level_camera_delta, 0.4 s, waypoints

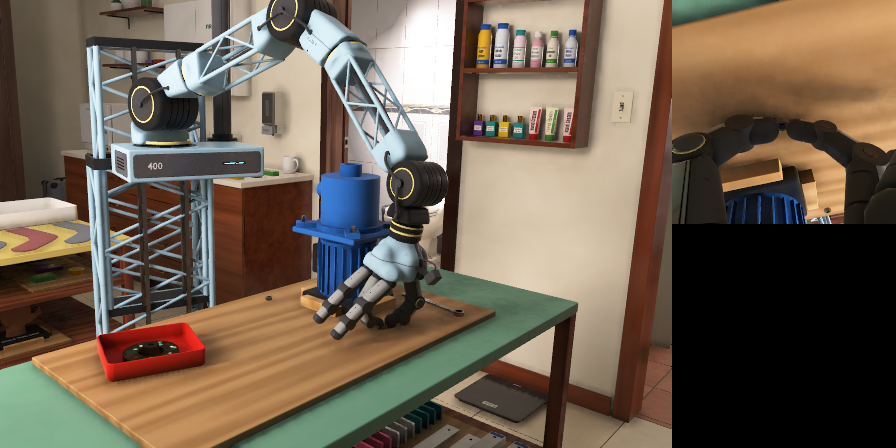R 98 422 1093, -18 98 6, -83 -11 -55, 7, tips 0 -17 158, 30 124 157, 0 13 161, -30 124 157. Base. Camera 1240, 0 21 98, 100 -2 0

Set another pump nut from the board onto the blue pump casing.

R499499500500500501493t500502499i500492507m500496497r500492507 B500500500
